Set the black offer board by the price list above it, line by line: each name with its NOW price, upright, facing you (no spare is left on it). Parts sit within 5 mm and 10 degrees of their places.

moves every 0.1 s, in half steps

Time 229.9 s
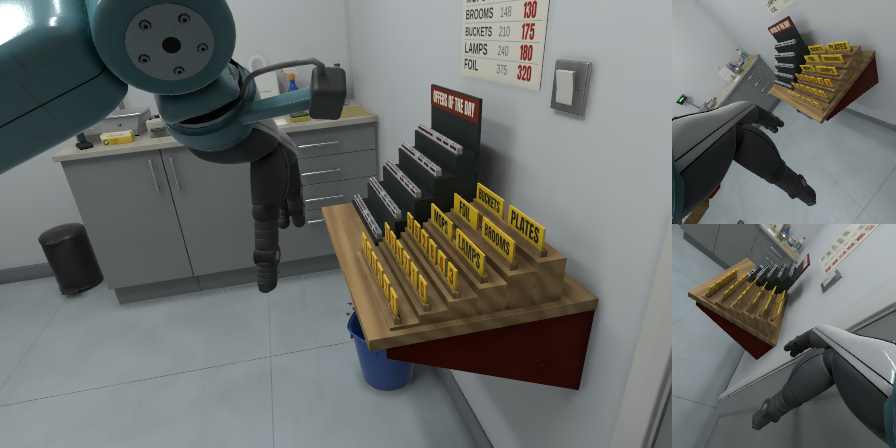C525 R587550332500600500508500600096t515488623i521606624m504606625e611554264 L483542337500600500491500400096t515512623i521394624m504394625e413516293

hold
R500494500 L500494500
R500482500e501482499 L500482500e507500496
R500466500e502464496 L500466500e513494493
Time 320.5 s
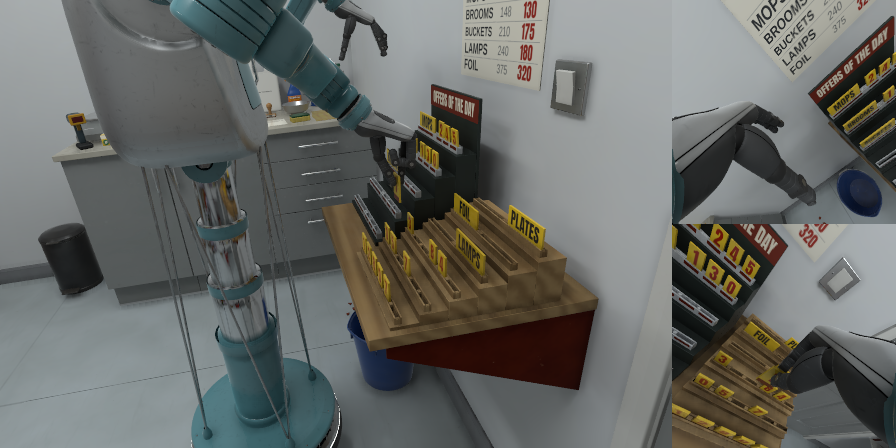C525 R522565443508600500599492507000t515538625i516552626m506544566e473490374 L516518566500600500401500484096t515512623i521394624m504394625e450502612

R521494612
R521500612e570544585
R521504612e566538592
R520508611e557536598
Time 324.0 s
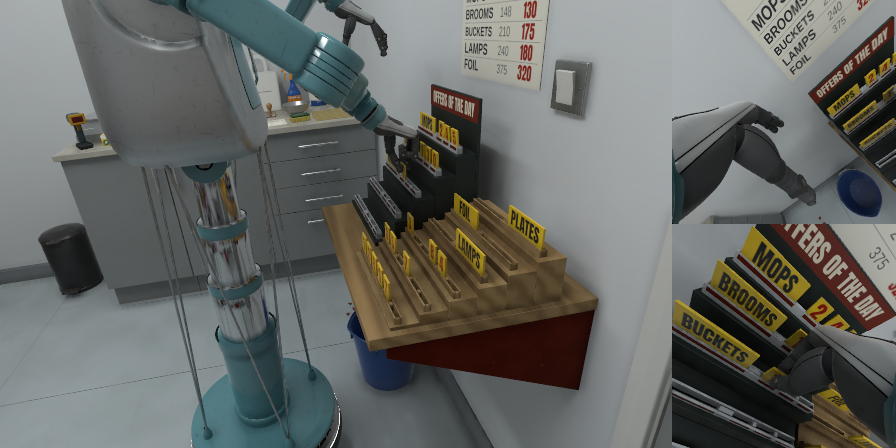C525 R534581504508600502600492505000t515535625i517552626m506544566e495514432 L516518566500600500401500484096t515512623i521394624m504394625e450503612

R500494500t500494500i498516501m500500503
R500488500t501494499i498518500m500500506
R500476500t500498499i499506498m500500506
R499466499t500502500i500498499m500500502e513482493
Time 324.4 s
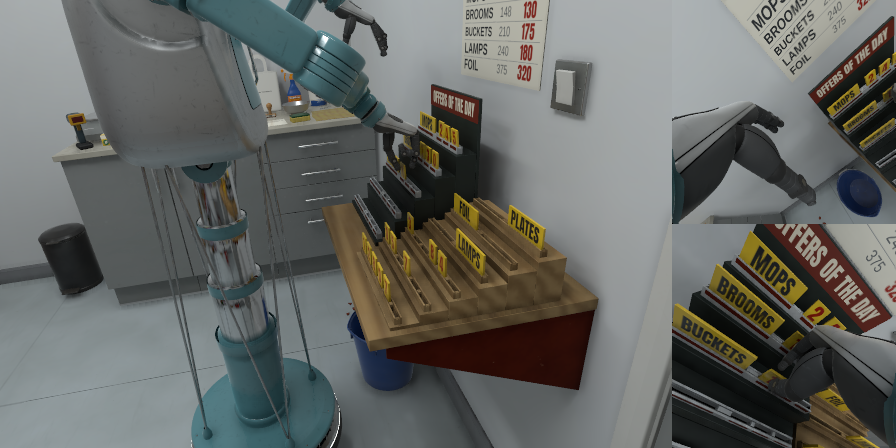C525 R534578504508600502600492505010t515530624i515566626m507544571e495513431 L516518566500600500401500484096t515512623i521394624m504394625e450503612

R499466487m500500502
R498472472t500502500
R493484443m500500502
R489494416
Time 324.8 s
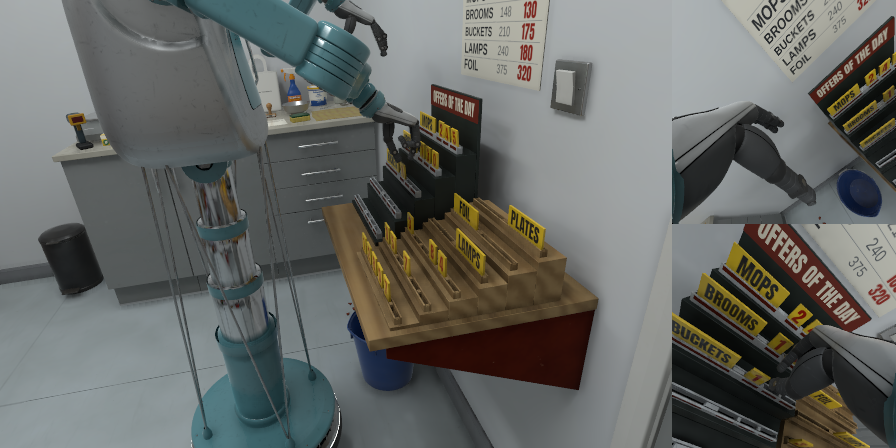C525 R533572498508600502600492505005t515533624i515561626m507544573e496510424 L516518566500600500401500484096t515512623i521394624m504394625e450503612

R487500399e484484405
R486502392499500501500e478476402
R486504392e470474405
R486508392e461474407
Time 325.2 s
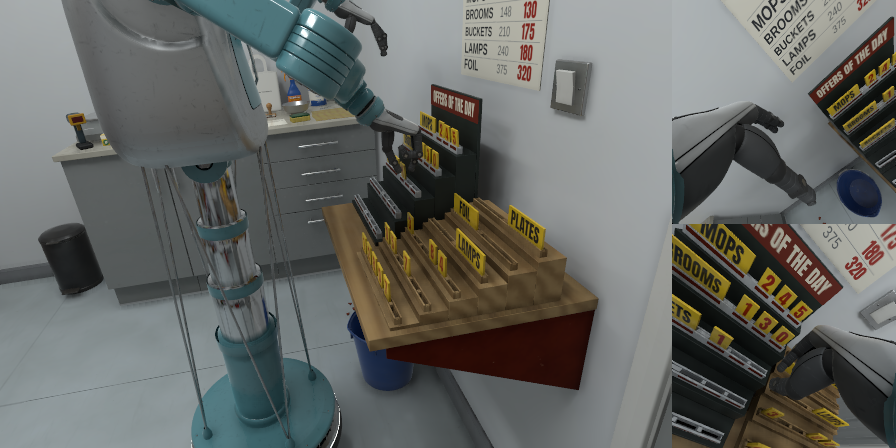C525 R530572475508600502600492505005t515533624i515561626m507544574e492506403 L516517565500600500401500484096t515512623i521394624m504394625e450502612

R486510392e457472411
R486512392499500499500e452470415
R486518392e449470424
R487524394
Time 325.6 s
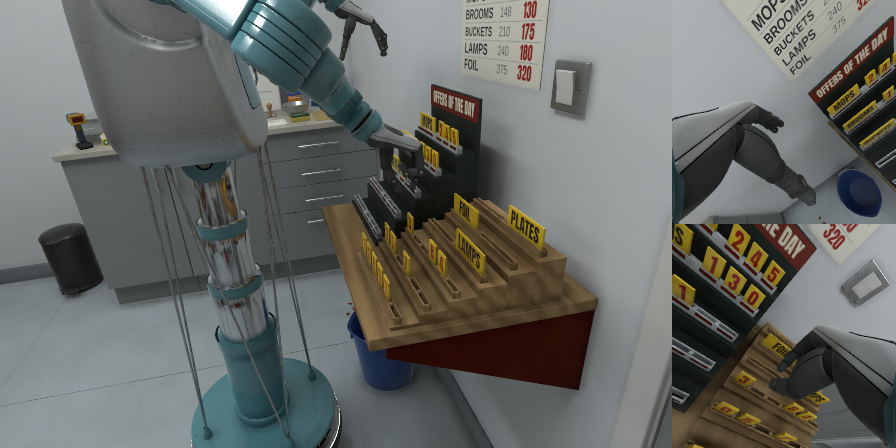C525 R527575452509600501600491505005t515533624i515561626m507544574e482500385 L516518565500600500401500484096t515512623i521394624m504394625e450502612

R487530396
R487538399499498501500
R489552411
R492566428
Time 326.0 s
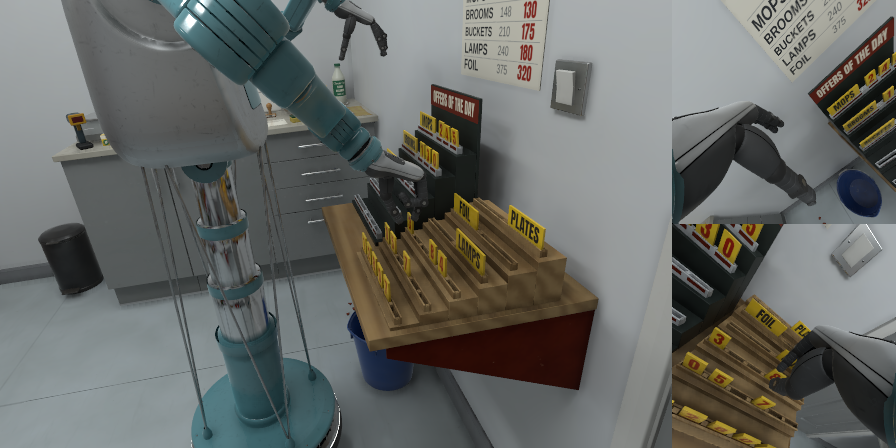C525 R524583431508600500599492506005t515533624i515561626m507544574e471495375 L516517565500600500401500484096t515512623i521394624m504394625e450502612

R494574456
R498570480e504532518
R499552496e509526519
R500532500
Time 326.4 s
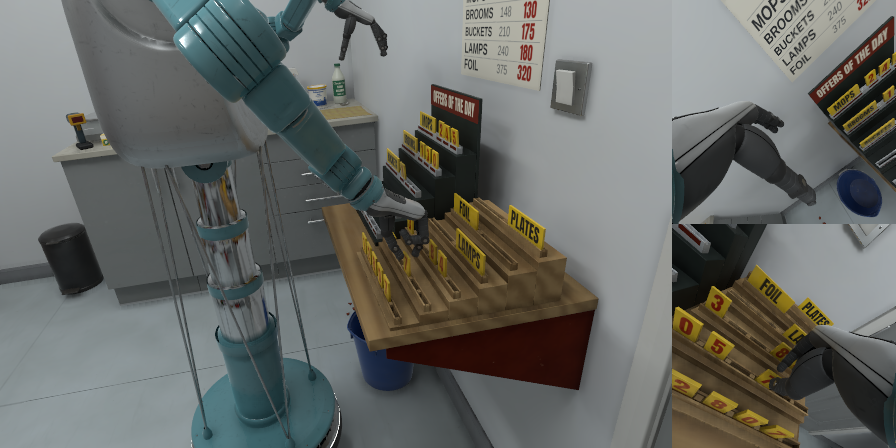C525 R524597425508600501600492506005t515533624i515561626m507544574e470501377 L516518566500600500401500484096t515512623i521394624m504394625e450502612

R500516500
R500506500
hold
hold
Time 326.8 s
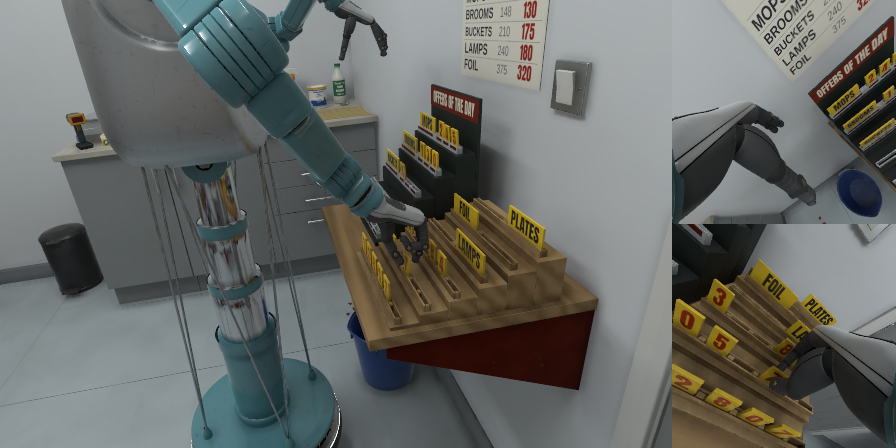C525 R524600425508600500600492506005t515533624i515561626m507544574e471502378 L516518565500600500401500484096t515512623i521394624m504394625e450503612

R500502503t500502500i500497500
R500504503t500505500i501494500
R500504500i501494500
Rt500505500i501494500
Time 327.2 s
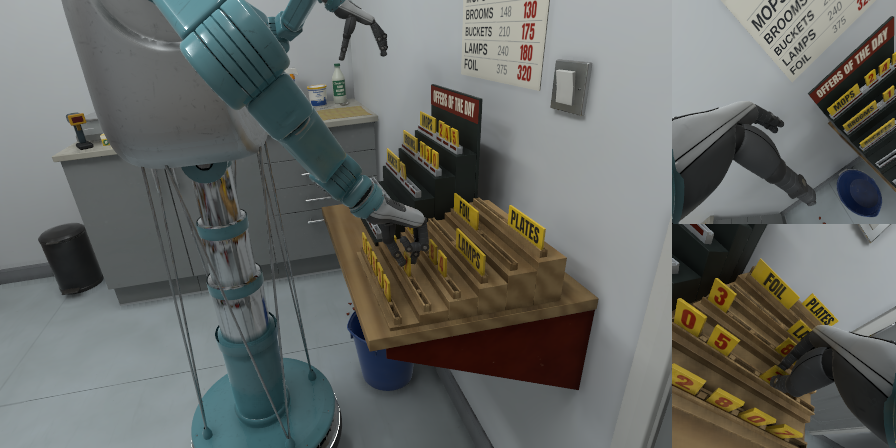C525 R524600426508600500600492506000t515537624i516556626m507544574e471503378 L516518566500600500401500484096t515512623i521394624m504394625e450503612

Rt500505500i501494500
R500498500t500505500
R500488500t500503499i500495498
R500474500t501506497i501494497m500500497
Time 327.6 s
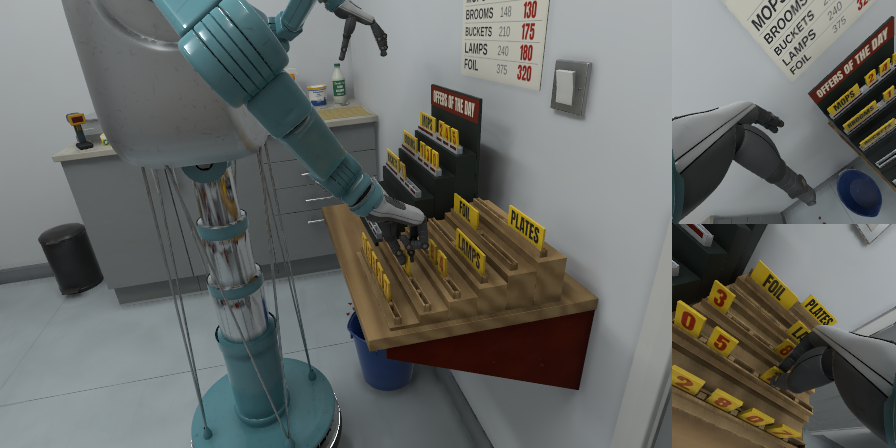C525 R523599426508600500599492506000t515537625i516552626m507544574e471502378 L516518566500600500401500484096t515512623i521394624m504394625e450503612

R501456501t501507497i501495498
R503442509i500497498m500500497
R506434533i500498499m500500497
R510434557
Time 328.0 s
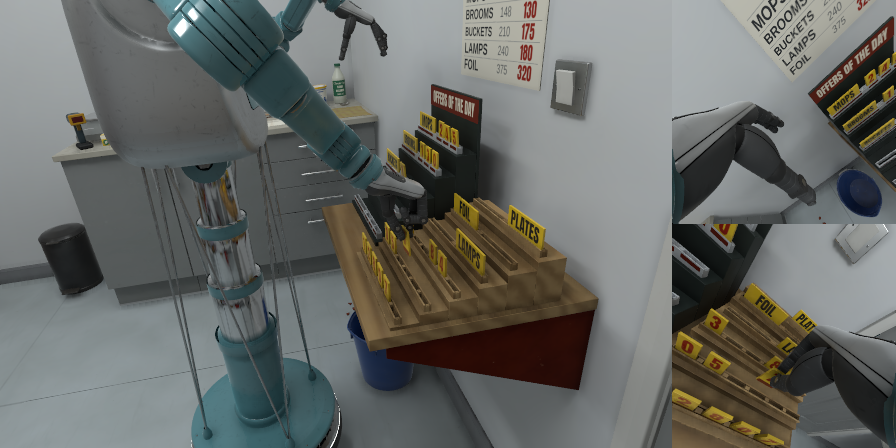C525 R524586430508600501599492506000t515536625i517551625m507544569e470497375 L516518565500600500401500484096t515512623i521394624m504394625e450503612

R514444578500500500500m500500497e536498523
R516454589
R518464597m500500497
R518470599
